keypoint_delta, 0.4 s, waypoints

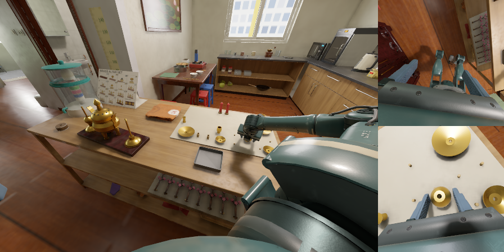R 343 488 552, 31 83 47, 83 0 -56, 56. L -299 163 44, 0 100 0, 80 0 60, 110. Base. Head -37 36. Camera 518, 0 59 81, 100 0 0

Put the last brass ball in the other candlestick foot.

R500499501516500491488500509 L500500501 B500500500 E501500
